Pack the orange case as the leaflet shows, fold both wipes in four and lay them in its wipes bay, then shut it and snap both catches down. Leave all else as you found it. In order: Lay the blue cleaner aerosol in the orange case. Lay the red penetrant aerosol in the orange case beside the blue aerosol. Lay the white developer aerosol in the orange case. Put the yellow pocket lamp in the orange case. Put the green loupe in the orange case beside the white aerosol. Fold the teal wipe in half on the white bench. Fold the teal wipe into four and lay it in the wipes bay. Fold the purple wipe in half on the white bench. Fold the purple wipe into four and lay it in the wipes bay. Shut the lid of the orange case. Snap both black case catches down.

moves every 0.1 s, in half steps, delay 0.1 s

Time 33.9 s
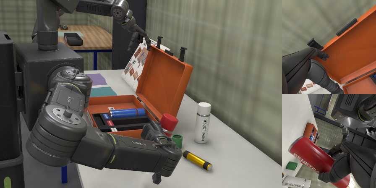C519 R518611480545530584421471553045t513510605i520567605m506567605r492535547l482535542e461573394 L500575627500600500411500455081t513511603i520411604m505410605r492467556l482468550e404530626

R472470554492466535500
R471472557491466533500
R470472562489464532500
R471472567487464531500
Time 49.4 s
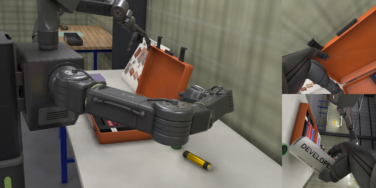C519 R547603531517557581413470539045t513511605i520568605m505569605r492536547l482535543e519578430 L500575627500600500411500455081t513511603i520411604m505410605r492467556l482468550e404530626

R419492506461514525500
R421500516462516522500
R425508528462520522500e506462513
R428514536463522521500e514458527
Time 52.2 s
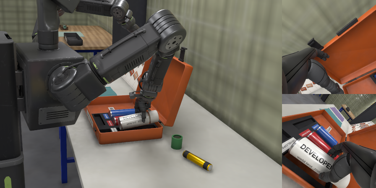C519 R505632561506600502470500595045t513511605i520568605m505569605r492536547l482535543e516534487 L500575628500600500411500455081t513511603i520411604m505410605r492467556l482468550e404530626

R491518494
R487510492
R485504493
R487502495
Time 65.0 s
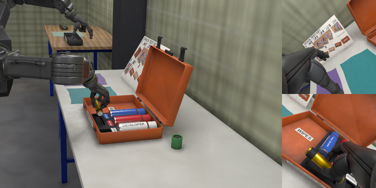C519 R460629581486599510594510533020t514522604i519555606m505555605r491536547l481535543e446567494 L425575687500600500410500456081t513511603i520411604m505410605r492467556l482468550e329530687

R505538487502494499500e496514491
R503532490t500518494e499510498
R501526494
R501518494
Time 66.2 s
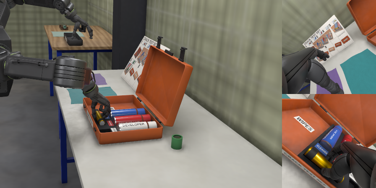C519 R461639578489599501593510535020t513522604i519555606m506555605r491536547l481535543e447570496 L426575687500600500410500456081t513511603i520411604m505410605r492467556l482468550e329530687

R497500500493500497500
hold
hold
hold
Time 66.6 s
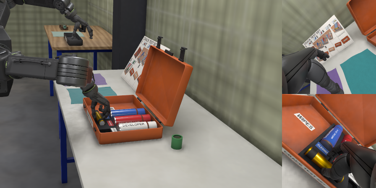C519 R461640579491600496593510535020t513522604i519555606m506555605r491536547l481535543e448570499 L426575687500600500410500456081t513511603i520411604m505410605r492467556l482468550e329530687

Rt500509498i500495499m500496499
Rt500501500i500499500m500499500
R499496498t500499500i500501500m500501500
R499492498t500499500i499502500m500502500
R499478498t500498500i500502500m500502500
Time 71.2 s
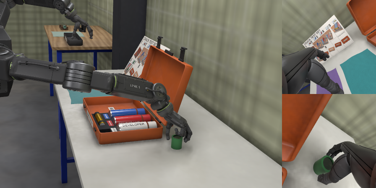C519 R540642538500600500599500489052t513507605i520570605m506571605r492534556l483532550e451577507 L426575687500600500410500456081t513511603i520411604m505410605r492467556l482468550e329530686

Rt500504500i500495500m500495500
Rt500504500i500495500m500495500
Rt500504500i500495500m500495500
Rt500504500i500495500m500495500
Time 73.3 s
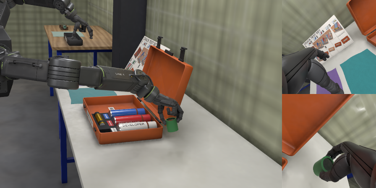C519 R532623538527596490596474512035t512513605i520561605m505561605r492534548l482533544e444569491 L426575687500600500410500456081t513511603i520411604m505410605r492467556l482468550e329530687

R440478508479456495500
R440484508478456501500
R440486508479456505500r499501499l500501500
R441488510480456509500
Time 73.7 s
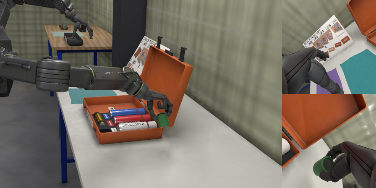C519 R522619539534593486589474539035t512513605i520561605m505561605r492534548l482534543e438569482 L426575687500600500410500456081t513511603i520411604m505410605r492467556l482468550e329530686

R440490512480456514500
R440492512481456515500
R442494511483456517500
R443496513484456519500
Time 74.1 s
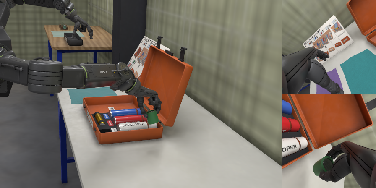C519 R513618541531593483577485562035t512513605i520561605m505561605r491535547l482535543e433568477 L426575687500600500410500456081t513511603i520411604m505410605r492467556l482468550e329530686

R443496513485458520500
R443498513485458520500e496488498
R445498512486458522500
R446500513487456524500
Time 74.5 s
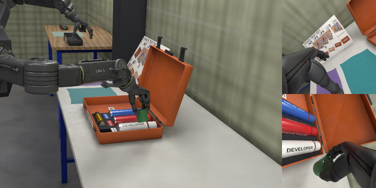C519 R503617543526595481560499580035t512513605i520561605m505561605r491535547l482535543e431568475 L426575687500600500410500456081t513511603i520411604m505410605r492467556l482468550e329530686

R446502513488456525500
R447502515491458526500
R447502515491458526500
R447504515492458527500
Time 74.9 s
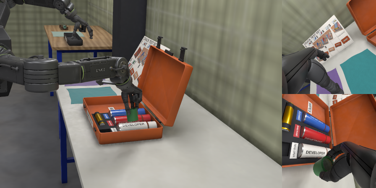C519 R493618545517597480535513593035t512513605i520561605m505561605r491535547l482535543e431566475 L426575687500600500410500456081t513511603i520411604m505410605r492467556l482468550e329529687

R447504515494458526500
R449506514495458528500
R449506514497458527500
R449508514498458528500
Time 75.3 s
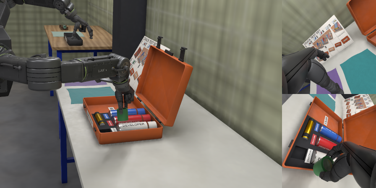C519 R485619547508597479513519597035t512513605i520561605m505561605r491535547l482535543e433566477 L426575687500600500410500456081t513511603i520411604m505410605r492467556l482468550e329529687

R450510516500458527500
R453510513502460528500
R458510513503464525500e519492523
R462512512503468522500e518496522
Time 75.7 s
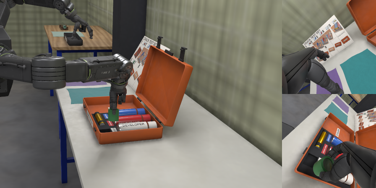C519 R477621549499598480486520597035t512513605i520561605m505561605r491535547l482535543e435566480 L426575687500600500410500456081t513511603i520411604m505410605r492467556l482468550e329529687

R468514510503474518500
R474514508503478515500
R482510503502486510500
hold
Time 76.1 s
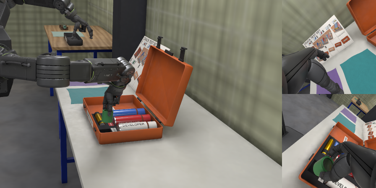C519 R472623551492598481470516594035t512513605i520561605m505561605r491535547l482535543e438566483 L426575687500600500410500456081t513511603i520411604m505410605r492467556l482468550e329530686

hold
hold
hold
R498518504498502501500
R499534506496502505500
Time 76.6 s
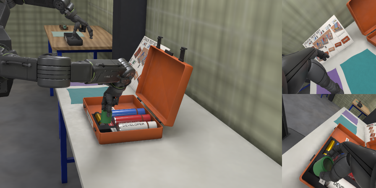C519 R471624551490598481468515594035t512513605i520561605m505561605r491535547l482535543e438566483 L426575687500600500410500456081t513511603i520411604m505410605r492467556l482468550e329530686

R499546506
R499544506496502505500
R498540504
R497532502
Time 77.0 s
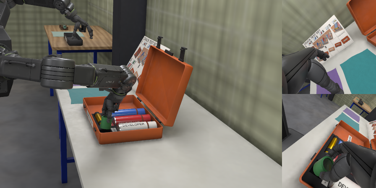C519 R471632552487597479469516593035t512513605i520561605m505561605r491535547l482535543e440568486 L426575687500600500410500456081t513511603i520411604m505410605r492467556l482468550e329530686

R498520501500500500500
R498510501
R501502504
R503500508
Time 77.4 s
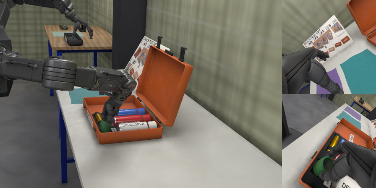C519 R471635552486597478468516593035t512513605i520561605m505561605r491535547l482535543e441569487 L426575687500600500410500456081t513511603i520411604m505410605r492467556l482468550e329530686

R504498509
R502500506502500499500
R497502500514500492500
R491508491527500486500
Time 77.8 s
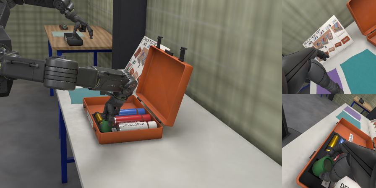C519 R472635553487597479468516594035t512513604i520560605m505560605r491535547l482535543e442569488 L426575687500600500410500456081t513511603i520411604m505410605r492467556l482468550e329530686

R489516484536500482500t503520496m500493498r500501500
R486522480536500482500
R490518485527500486500
hold
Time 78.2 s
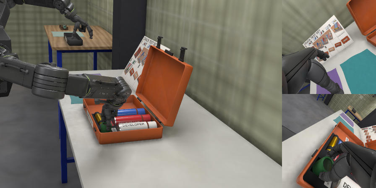C519 R471638551496600497469501595035t513512604i520560605m505560605r491536547l482535543e436573480 L426575687500600500410500456081t513511603i520411604m505410605r492467556l482468550e329530686

hold
hold
hold
Rt500515498i499493499m500495499 L496512498503506498500t500497501i500505501m500503500
Rt500505500i500498500m500498500 L495526496504514495500t500492501i500511501m500508500
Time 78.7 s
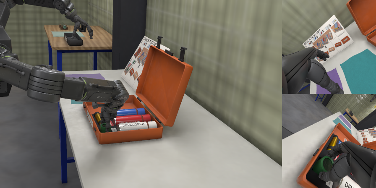C519 R471639551498600501469498595035t513513604i520560605m505560605r491536547l482535543e433574477 L426575687500600500410500456081t513511603i520411604m505410605r492467556l482468550e329530687

R497496500t500499500i500501500m500501500 L491554494507522493500t500489501i500514501m500512500
R498494501t500499500i500501500 L490576490508528490500t500488500i500511500m500512500
R498482501t500498500i500502500m500502500 L491596484506528491500t500490500i500504500m500506500
R498466501t500498500i500502500m500502500e501488502 L492608479504524492500t500495500i500503500m500505500
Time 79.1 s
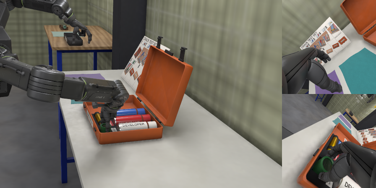C519 R471638551498600502469498595038t513511605i520562606m505562605r491536547l482535543e433574477 L425583686503600503406504466064t513500605i520425606m505422605r492467556l482468550e327534689

R498446501497502500500t500495500i500507500m500507500r500499501l500499501e495478496 L496610476t500495500i500503500
R498432504493504500500t500493500i500509500m500510500r500499504l500500502 L497606475500508500500t500491500i500506500m500506500r500500498l501499498
R500436514482510498500t500496500r500499503l500498504 L500596476496500505500t500499500i500499500m500501500r500499500l501500500
R502448528471514496500t500499500r500499506l500499502 L504582478495494506500i500499500m500501500
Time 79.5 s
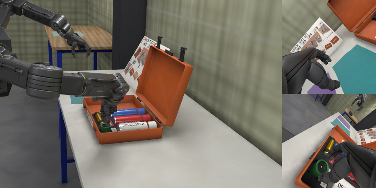C519 R471629551499600499471500596052t513505605i520570606m505570605r491535549l481535544e433570477 L425603682506600505403507476049t513490605i520430605m505428605r492467555l482467550e330540693

R501464540464520494500l501498503 L505566482493492507500t500504500m500499500r500500501l500500501
R500476552463524489500l501499503 L504552485492492506500
R495484562469530487500r500500502 L502532489
R489492571477536484500
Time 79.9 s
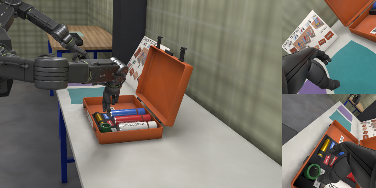C519 R471624558501598479482521596054t513505605i520572606m505573605r491534554l482532548e439564484 L426614679502600501404502472053t513493605i520428605m505428605r492466556l482467550e336541694

R483500573490540485500r500500501l500500501
R478506574502542486500e520474539
R477510568515542490500e513486525
R476512563524540493500e509496516
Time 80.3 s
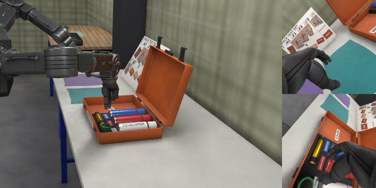C519 R470624568503596472504528596054t513506605i520572606m505573605r491534555l482532549e442560491 L426616679502600500404502471053t513493605i520428605m505427605r492466556l482467550e337542694

R476514553529536497500e503504505
R476514546532532497500
R478514538532528500500
R480510531529524499500
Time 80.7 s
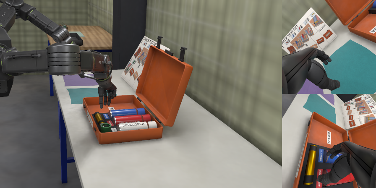C519 R466626579502599485526514596054t513506605i520572606m505573605r491534555l482532550e443560493 L426616679502600500404502471053t513493605i520428605m505427605r492466556l482467550e336542694

R483510521524520500500
R487506516520516501500
R491504509
hold
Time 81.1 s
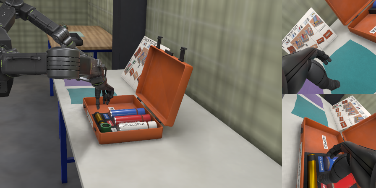C519 R463628584501600499538501593054t513506605i520572606m505573605r491534555l482532550e443563491 L426616679502600500404502471053t513493605i520428605m505427605r492466556l482467550e336542694

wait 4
L497498500
hold
L496498498
L496498498
hold
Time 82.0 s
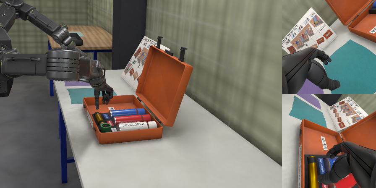C519 R463628584500600502539498592054t513506605i520572606m505573605r491534555l482532550e443563491 L426615679502600500404502471053t513493605i520428605m505427605r492466556l482467550e336542694

hold
R499496498 L497496500
R499486498e501486502 L499486498e504492502
R499472498e501470502 L499472498e504476502
R497456500e502456503 L499456498e504460502
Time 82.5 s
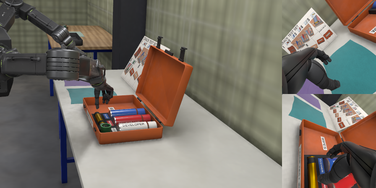C519 R463627584500600502539498592054t513506605i520572606m505573605r491534555l482532550e443563491 L426614678502600500404502471053t513493605i520428605m505427605r492466556l482467550e336542694

R497444500e501446502 L497442500e502448499
R497434500e500442500 L497434500e499442498
R497436500e500442500 L497436500e500442497
R499440498e501446502 L497442500e503444498
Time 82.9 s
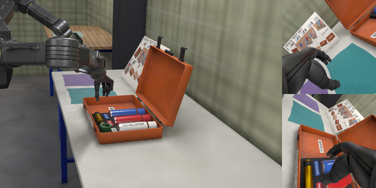C519 R463618584500600502539498592054t513506605i520572606m505573605r491534555l482532550e443555491 L426605678502600500404502471053t513493605i520428605m505427605r492466556l482467550e336534694

R499446498e501446502 L497446500e504446499
R499446498e501446502 L499446498e504446499
R497446500e501446502 L499446498e504446499
R497446500e501448502 L497446500e504448499
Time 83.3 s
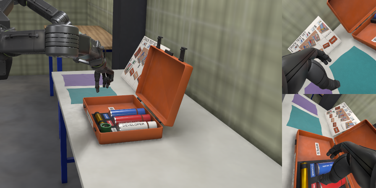C519 R463608584500600502539498592054t513506605i520572606m505573605r491534555l482532550e443545490 L426595679502600500404502471053t513493605i520428605m505427605r492466556l482467550e335524694

R497446500e501448502 L497446500e503446500
R499444498e501446502 L497444500e503446500
R499444498e501444502 L499444498e504444499
R499446498e502444503 L499444498e504446499
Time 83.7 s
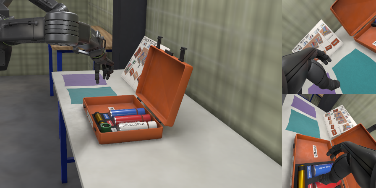C519 R463598584500600502539498592054t513506605i520572606m505573605r491534555l482532550e443534490 L426585679502600500404502471053t513493605i520428605m505427605r492466556l482467550e335513694

R497452500e502448503 L499452498e506448501
R497464500e503456505 L497464500e508458501
L497480500
hold
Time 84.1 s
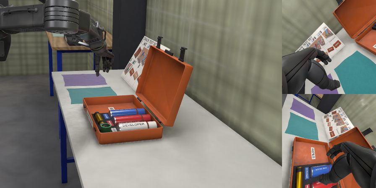C519 R463592584500600502539498592054t513506605i520572606m505573605r491534555l482532550e443528491 L426579679502600500404502471053t513493605i520428605m505427605r492466556l482467550e336507694

hold
hold
B501503499
B502511497
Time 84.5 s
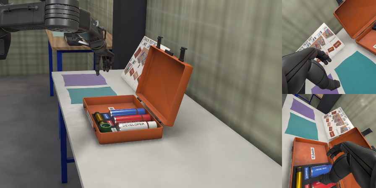C519 R463591584500600502539498592054t513506605i520572606m505573605r491534555l482532550e443526491 L426578679502600500404502471053t513493605i520428605m505427605r492466556l482467550e336505694

B504522493
B507534489
B510544486
B511552483
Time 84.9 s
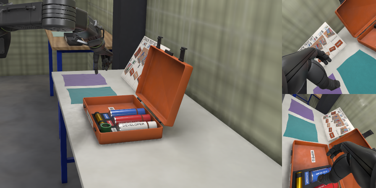C519 R460591591500600502542498591054t513506605i520572606m505573605r491534555l482532550e439526498 L426578686502600500404502474053t513493605i520428605m505427605r492466556l482467550e336505703

R498498504 B512557482
B513560481
B513560480
B512558481
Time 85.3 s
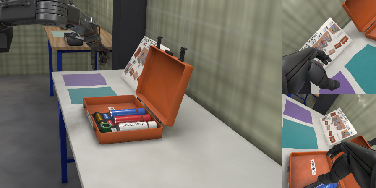C519 R455591612501600502547498588054t513506605i520572606m505573605r491534555l482532550e427526521 L426578710502600500402502480053t513493605i520428605m505427605r492466556l482467550e338505733

B511554483
B510547485
B508537488
B506527492
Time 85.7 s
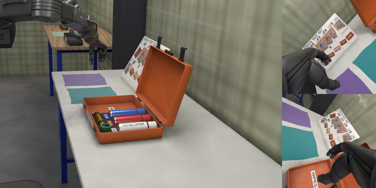C519 R452591628501600501551499586054t513506605i520572606m505573605r491534555l482532550e419526537 L427579727502600499401502484053t513493605i520428605m505427605r492466556l482467550e341505753

B503515495
hold
hold
hold
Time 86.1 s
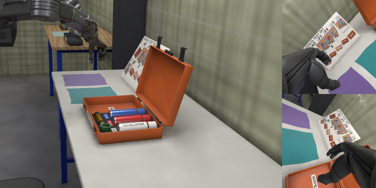C519 R451591630501600501552498585054t513506605i520572606m505573605r491534555l482532550e418526540 L428578729502600500401502485053t513493605i520428605m505427605r492466556l482467550e342505757

hold
hold
hold
hold
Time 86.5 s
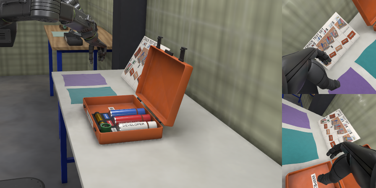C519 R451591630501600501552498585054t513506605i520572606m505573605r491534555l482532550e418526540 L428578729502600500401502485053t513493605i520428605m505427605r492466556l482467550e341505757

hold
R497502500498508501500 L491474494503490500500
R498508504497518502500 L487450495504480499500
R499522513493526505500 L478422496507470495500
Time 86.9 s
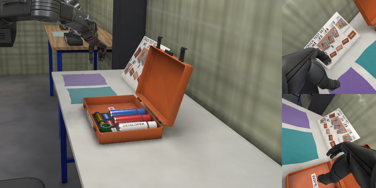C519 R451591630500600501554499584054t513506605i520572606m505573605r491534555l482532550e418526541 L427576728502600501402502482053t513493605i520428605m505427605r492466556l482467550e341505757

R499536523489532505500 L473408500506464491500
R499556540486536508500 L467410509505462482500
R497572556485538506500 L466424521502466474500
R496584571490538502500 L469458536498478465500
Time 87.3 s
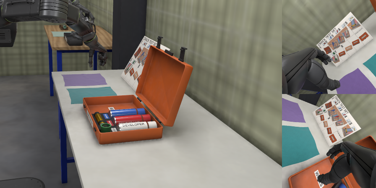C519 R451598634496600495569507573054t513506605i520572606m505573605r491534555l482532550e424527547 L423562729508600504407509463053t513493605i520428605m505427605r492466556l482467550e335499755

R495590579494536499500e555548617 L474494547493492459500
R490590583501532494500 L480528551491504455500
R487586580508530490500 L484548550489512454500
R486576571511526488500 L489564544489518456500
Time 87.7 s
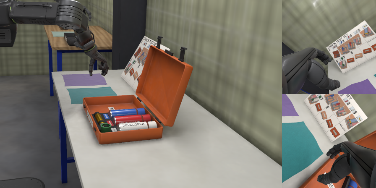C519 R451613647494600492582509557054t513506605i520572606m505573605r491534555l482532550e433534566 L420561737531595501414529458053t513493605i520428605m505427605r492466556l482467550e322512761

R487566558512524486500 L493576539490522458500
R490554541512520489500 L498590536490524458500e426696474
R492542527511518492500 L500602534493526459500
R496526512 L505614528494526463500
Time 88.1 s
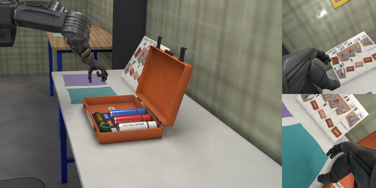C519 R449624657500600499589500545054t513506605i520572606m505573605r491534555l482532550e436546578 L421574744553584490418547467053t513493605i520428605m505427605r492466556l482467550e307548763

L509626516495528469500
L516630491498528480500
R499500498 L522628465503526493500
L530614438508520511500
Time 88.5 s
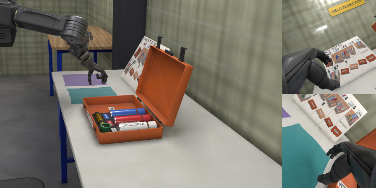C519 R449627659502600501591498542054t513506605i520572606m505573605r491534555l482532550e435550580 L424598745563574478423560480053t513494605i520428605m505427605r492466556l482467550e305568756

L534596415512512528500
L534574403515506538500
L532558399517500545500
L528544400518498546500
